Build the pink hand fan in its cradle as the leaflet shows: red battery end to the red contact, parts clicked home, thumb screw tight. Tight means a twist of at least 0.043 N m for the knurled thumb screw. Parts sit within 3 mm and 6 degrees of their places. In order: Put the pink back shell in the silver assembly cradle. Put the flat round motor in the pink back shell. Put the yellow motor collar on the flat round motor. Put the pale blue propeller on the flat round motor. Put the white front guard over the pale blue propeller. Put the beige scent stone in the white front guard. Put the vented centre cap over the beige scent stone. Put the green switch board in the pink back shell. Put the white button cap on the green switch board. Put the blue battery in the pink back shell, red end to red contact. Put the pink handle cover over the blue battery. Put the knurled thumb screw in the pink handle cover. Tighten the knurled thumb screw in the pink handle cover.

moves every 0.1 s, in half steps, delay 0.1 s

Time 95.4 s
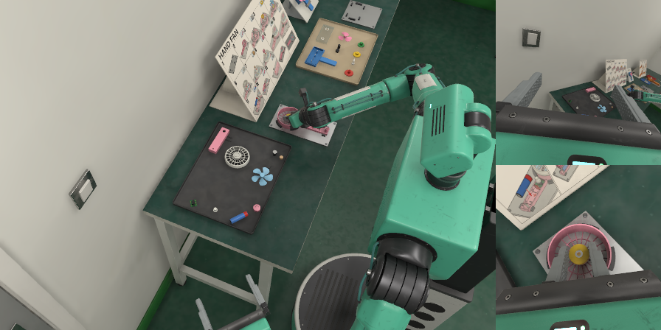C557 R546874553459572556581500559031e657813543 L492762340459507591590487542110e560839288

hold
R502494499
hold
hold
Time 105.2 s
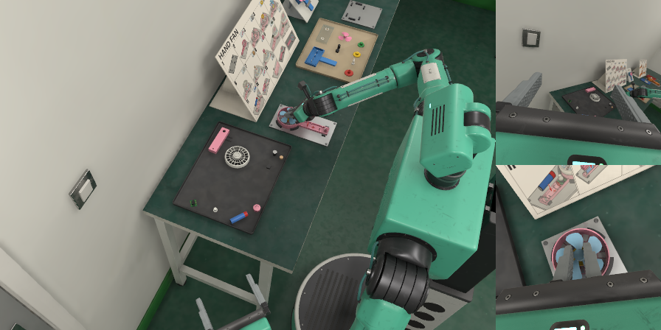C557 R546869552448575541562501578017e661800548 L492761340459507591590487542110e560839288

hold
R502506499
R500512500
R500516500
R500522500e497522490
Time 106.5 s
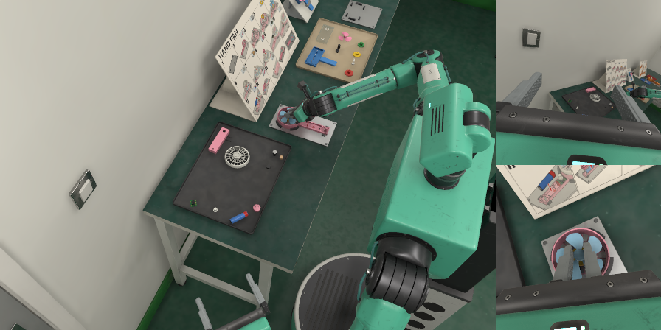C557 R546869552448575541562500578017e661801548 L492761340459507591590487542110e560839288

hold
hold
R502500499
R502504499500500500511
hold
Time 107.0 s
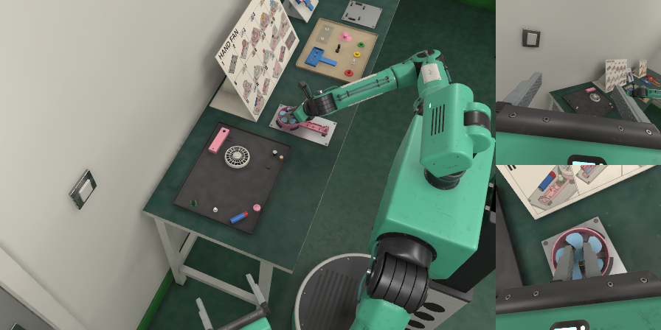C557 R546869553448575541562501578017e662801548 L492761340459507591590487542110e560839288

R501500498
hold
hold
hold
R499474498
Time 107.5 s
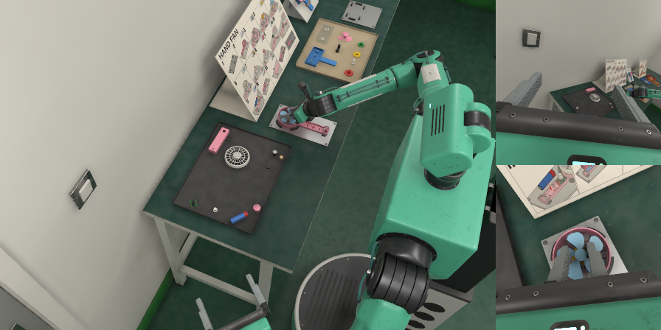C557 R546870552448575541563500578028e661802548 L492761340459507591590487542110e560839288

R494452493500500500504
R470450473501498502500
R445466446501498502507
R426482433502498501500
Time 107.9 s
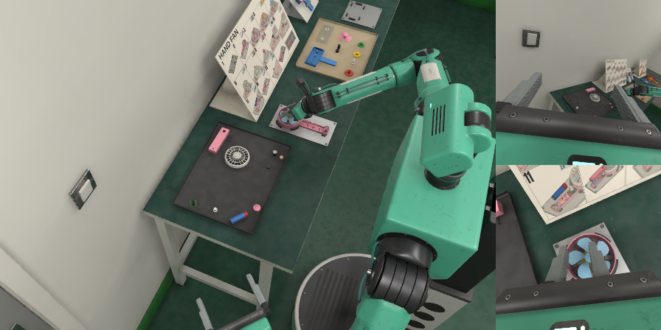C557 R541862548447575541562501579036e660800549 L492761340459506591590487542110e560839288

R422492430502498501504
R421496428502496501500
R422496425501496502504
R423498427501498504500
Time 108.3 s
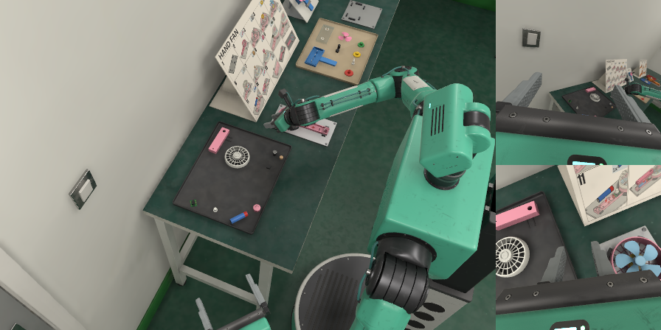C557 R525860533446574541560500580044e644816543 L492761340459507591590487542110e560839288

R423498427503498503504
R423498429502496501500
R423498429501496502504
R423502429501496504500e418538447
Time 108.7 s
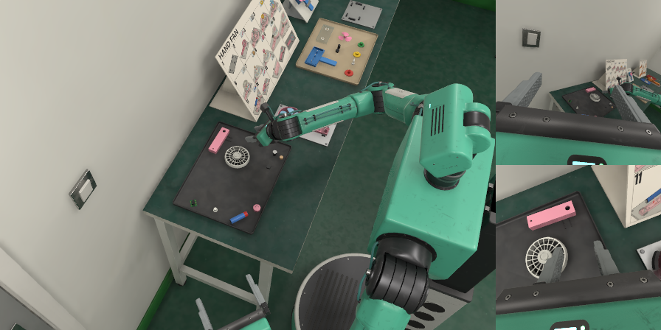C557 R508860518444573540559500581052e626826534 L492761340459507591590487542110e560839288

R431510435
R455526456
R480534480
R498524494
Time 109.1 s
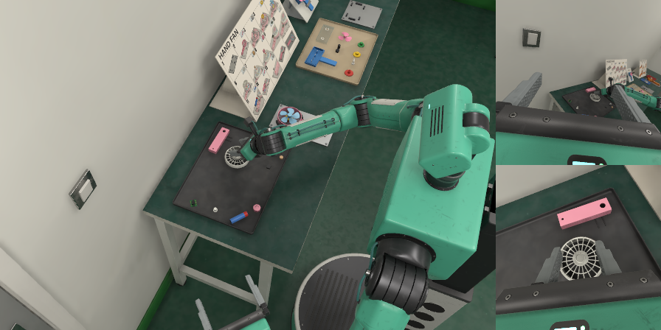C557 R495865506443572540558500582052e611833524 L492762340459506591590487542110e560839288

R504508499
hold
hold
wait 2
R503498503
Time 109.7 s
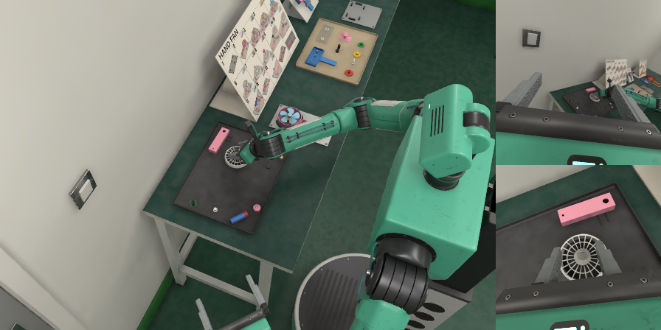C557 R495867506443572540558500582052e611834523 L492761340459506591590487542110e560840288

hold
hold
hold
R502510501
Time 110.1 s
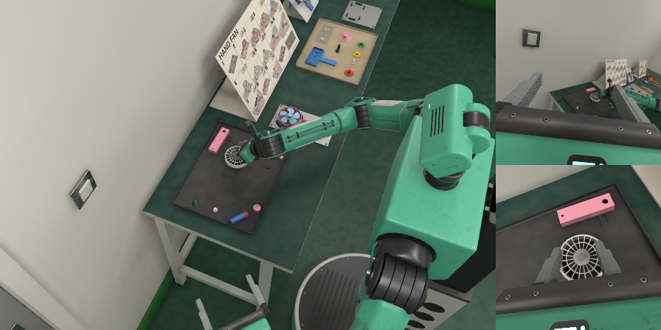C557 R495867506443572540558500582052e611834523 L492761340459506591590487542110e560840288

R503522503500498500500
R505526503
R502520501
R502514499
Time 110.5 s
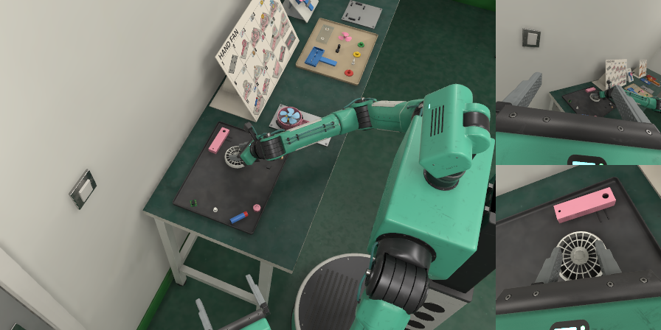C557 R495871507443572540557500582052e612834523 L492761340459506591590487542110e560840288

R502508499
hold
R502500501
R502500501500500500460
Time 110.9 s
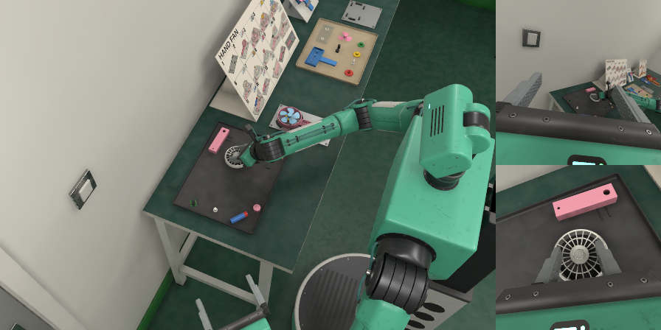C557 R495873507443572540557500582052e612835522 L492761340459506591590487542110e560840288

R502498501500500500460
R502498499500500500460
hold
hold
hold
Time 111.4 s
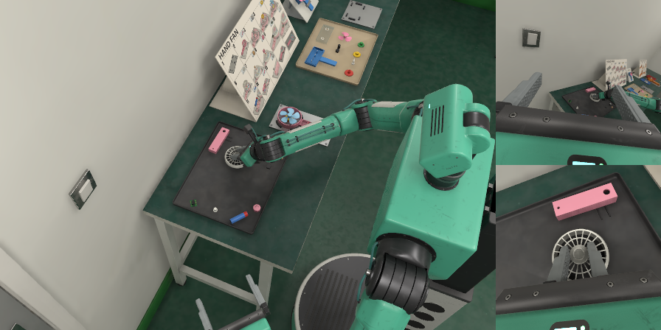C557 R495873507443572540557500582028e612835522 L492761340459506591590487542110e560840288

R502476501
R505450503
R514430515
R530424527
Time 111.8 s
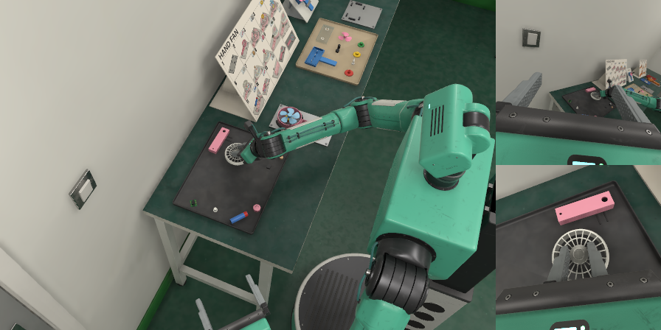C557 R496866507443572539557500582028e612834524 L492761340459506591590487542110e560840288

R551442544
R567468559
R576488567e584470544
R578496568501500502500
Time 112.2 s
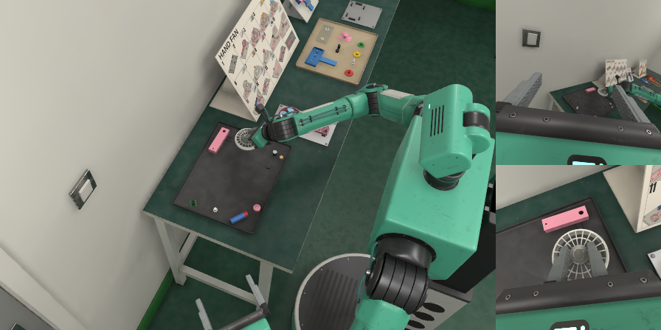C557 R507856517443572540557500582028e621827533 L492761340459506591590487542110e560840288

R578500568
R578500568500498500500
R578500568
R578500568
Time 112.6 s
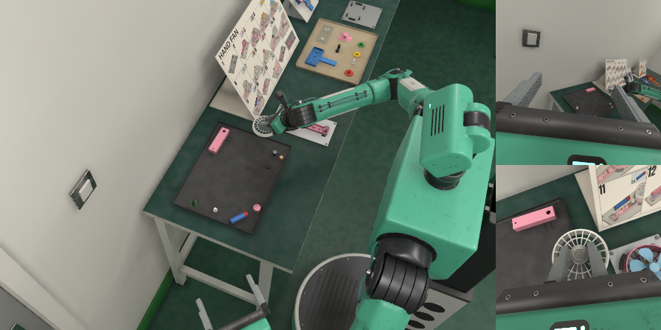C557 R523856532442571539556500583028e640818542 L492761340459506591590487542110e560840288

R577498566
R577500566
R572508562
R564520554
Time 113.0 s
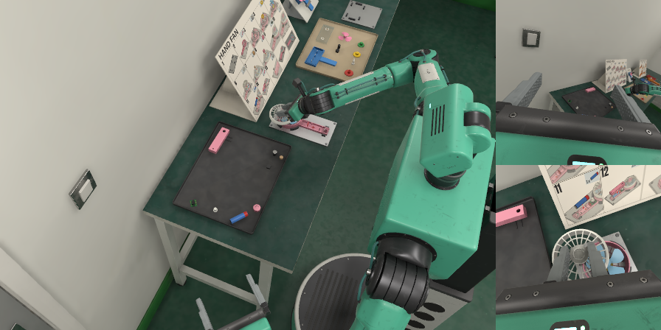C557 R539856546441571539556500583028e657801549 L492761340459506591590487542110e560840288

R542532534
R518534514
R505524503500500500500
hold
